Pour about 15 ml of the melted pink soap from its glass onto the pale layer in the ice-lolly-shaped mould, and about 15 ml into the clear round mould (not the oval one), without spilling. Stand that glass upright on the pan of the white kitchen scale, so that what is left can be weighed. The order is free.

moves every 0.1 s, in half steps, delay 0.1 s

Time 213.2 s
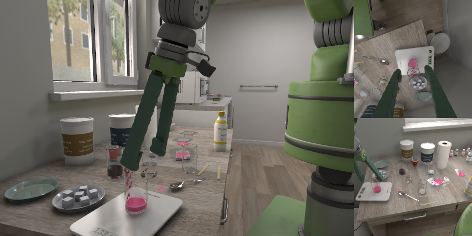C508 R483539370473595513455500411088e564393396

R511456494
R508472497
R504486497
hold
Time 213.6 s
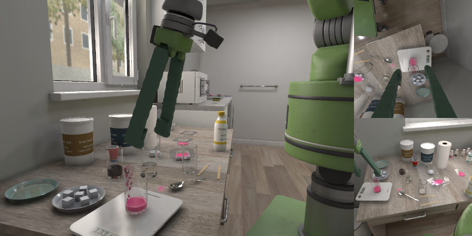C508 R486528369474596513455500411088e569386397

R500500500
hold
hold
R498508500501500504500
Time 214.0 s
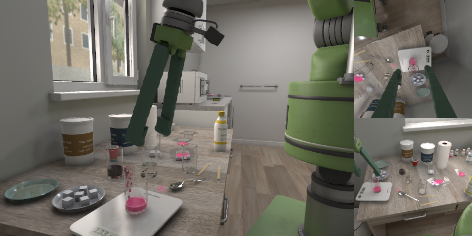C508 R486528368474596514455501411088e569386397

R496520501503500508500
R494536503506500511500
R490552504509500517500
R487566506512500522500
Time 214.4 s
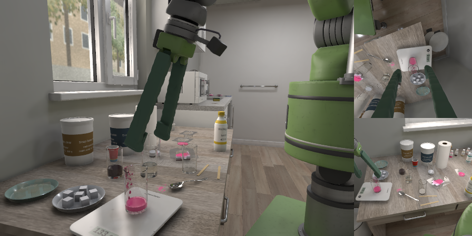C508 R485532369469594516455500411088e568388395

R481576507512500526500
R477578508510500525500
R473574510507500517500
R474564512504500510500
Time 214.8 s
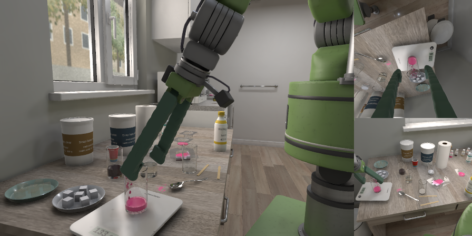C508 R481548370454586524454500411088e565400386

R476552512
R481536509500498502500
R487520506
R494508503
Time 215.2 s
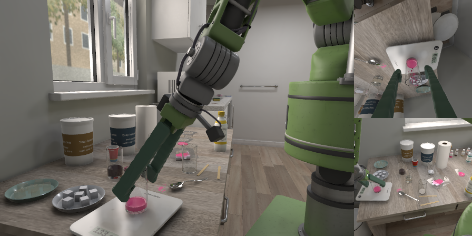C508 R476560373451583525455500411088e560411384

hold
hold
R500500500500500500460
R500500500500500500460
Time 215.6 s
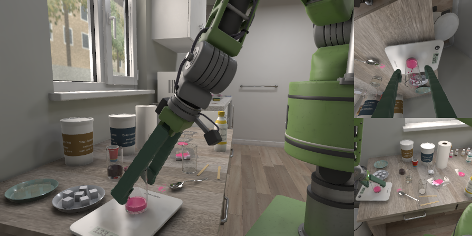C508 R475561373451583525455500411088e559412384

R500500500500500500460
hold
R500500500500500500460
R500500500500500500460
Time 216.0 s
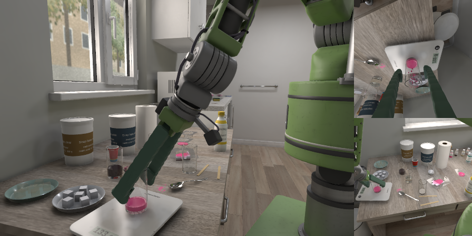C508 R475561373451583525455500411078e559412384

R500500500500500500460
R500500500500500500460
R500500500500500500490
R500500500500500500490
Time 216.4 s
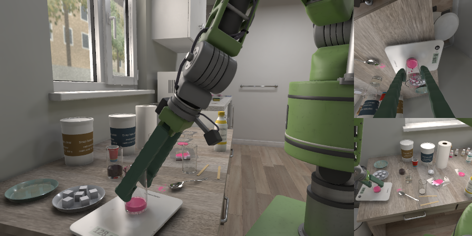C508 R475561373451583525455500411058e559412384

R500500500500500500490
R500490502
R501476504
R503458516500502500500
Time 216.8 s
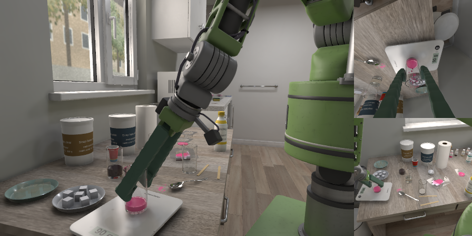C508 R475560373450583525455500411057e560411385

R503442532500504500500
R505436558500512500500
R506438578502520498500
R510448589502528498500
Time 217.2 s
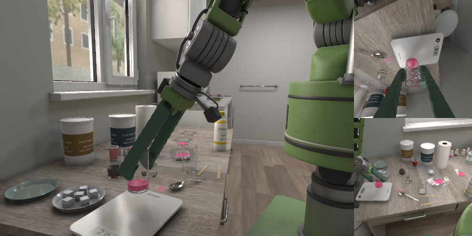C508 R476549381451583526451499413057e562401390

R511456593502534500500
R513464593502536500500
R513466595502538500500
R514470599500536500500
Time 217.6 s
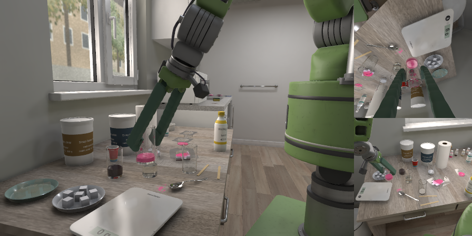C508 R478539400459584537433499426057e562392399

R516472599498536502500
R516476599495534505500
R516480599491534506500
R516482597487532506500
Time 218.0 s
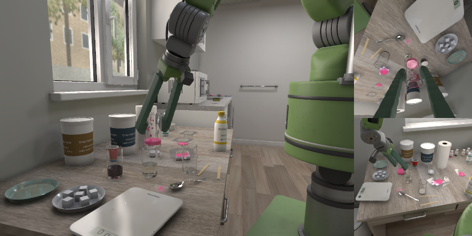C508 R481533422469584544415496447057e562387409

R515486593483530507500
R515488591481528507500
R515490591481528507500
R517496591483530505500
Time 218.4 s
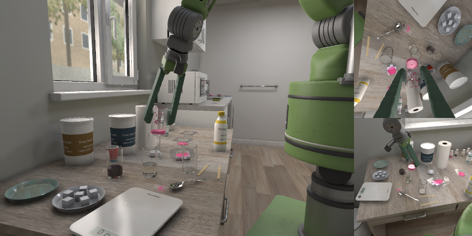C508 R485530443474588539406486469057e563380424

R517500591481528505500
R515502591479528505500
R519504592478528503500
R519510590478526502500
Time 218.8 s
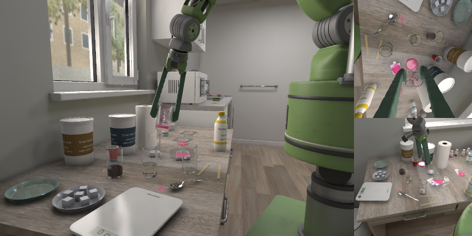C508 R488529463478593530403479493057e565376440

R516514589478526502500
R514516589478526502500
R514520589478526500500
R516526587476524500500
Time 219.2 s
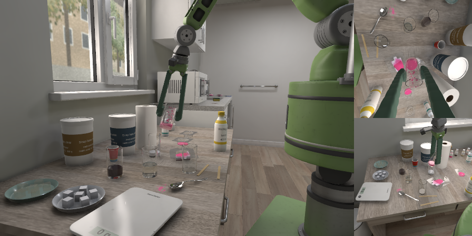C508 R492532483481597517404479516057e566377457

R515528583476524500500
R515532581474524500500
R512536577473522498500
R511544579473520498500
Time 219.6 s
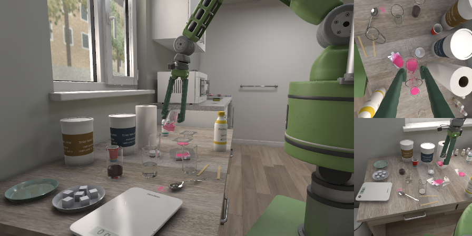C508 R495539502484599500408485537057e565384475

R513548579472518501500
R512556577472516502500
R511562571474512504500
R507562558481508507500
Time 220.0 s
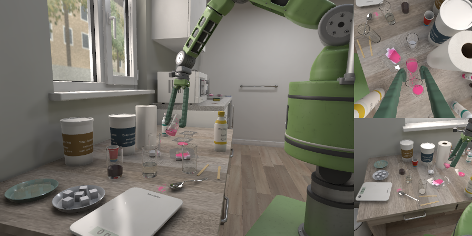C508 R498549519484597480414496552057e564400496

R505556542489504508500
R504540524495502505500
R502526510
R502512502
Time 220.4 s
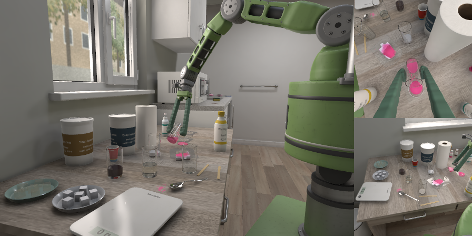C508 R499562529479593470416499555057e565415508

R500502500
hold
hold
hold
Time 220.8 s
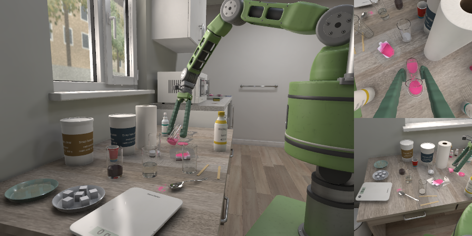C508 R499563529479593470416499555057e565416508

R500500500498500498500
R500500500
hold
R502500500498500502500
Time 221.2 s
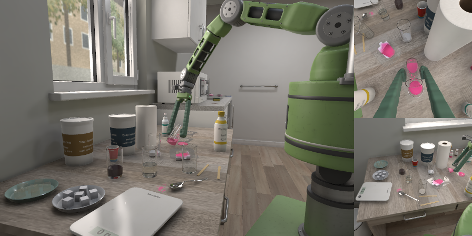C508 R499563529480593469416500555057e565417508

R502502500497500505500
R500508500491500506500
R500510498487500508500
R500512498484500513500
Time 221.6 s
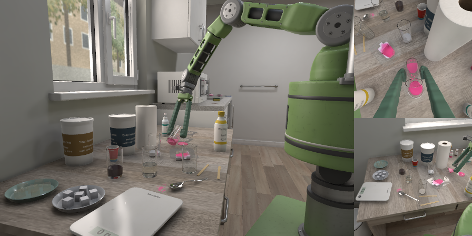C508 R499564529478592466416500555057e566419510

R500508500480500515500
R500506500476500516500
R500504502476500516500
R500504502478502516500
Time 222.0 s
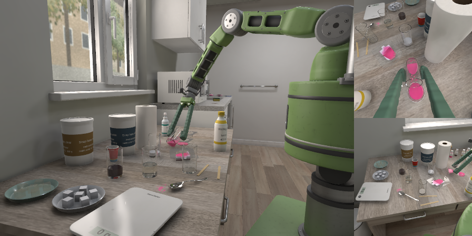C508 R499566529470583453416500555057e569428517

R502502502478502516500
R502500502478500514500
R502500502480500513500
R500500502482500513500
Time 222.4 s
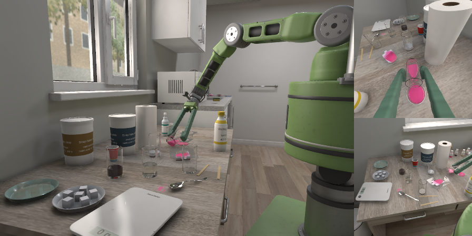C508 R499567529461570441416500555057e574441524

R500500502485502510500
R500500502489502508500
R502500500493500505500
hold
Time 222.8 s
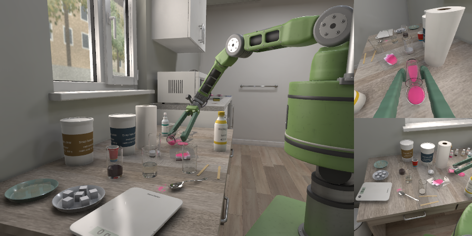C508 R499567530456560433417500555057e577452527

R500500502
hold
hold
hold
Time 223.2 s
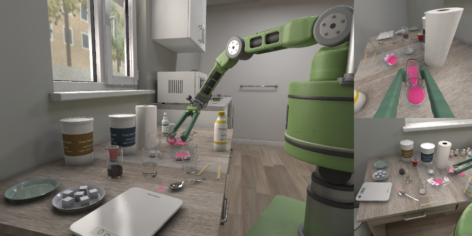C508 R499567530455559432417500555057e577453527

hold
hold
hold
hold
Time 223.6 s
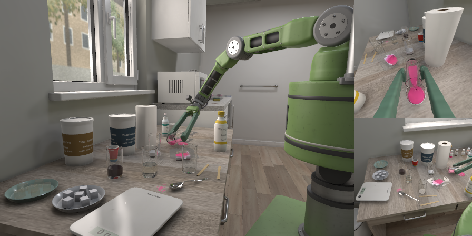C508 R499567530455559432417500555057e577453527

hold
R500500500502500500500
R500500498506500497500
R498498498511500492500
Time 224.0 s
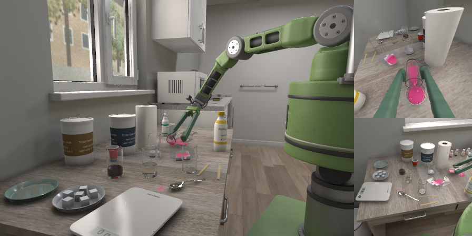C508 R499567530455559433417500555057e577453527

R498498498518500487500
R497498496523500482500
R499496496527498479500
R500492498529498479500
